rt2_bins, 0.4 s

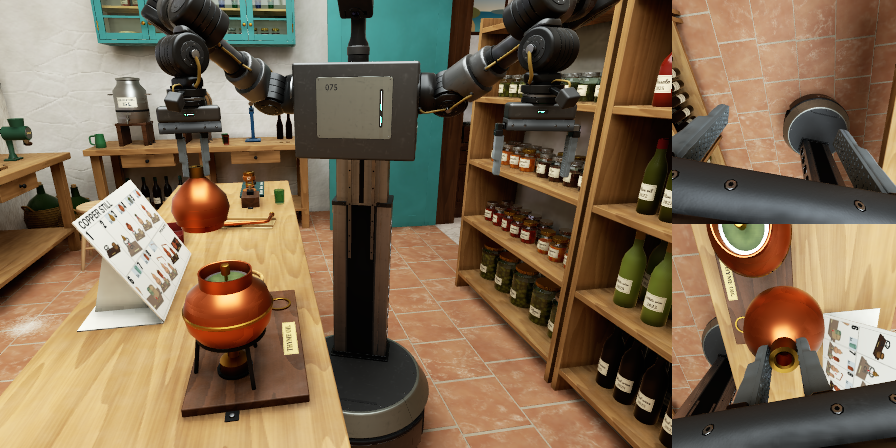R 590 -244 382, 0 0 -100, 47 -88 0, 27. L 500 392 385, 0 0 -100, 0 -100 0, 110. Base. Camera 1321 176 542, -93 -18 -33, -19 98 -1

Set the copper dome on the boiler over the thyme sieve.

0 128 128 128 128 128 128 255 128 128 128 128 128 128 0 190 132 153
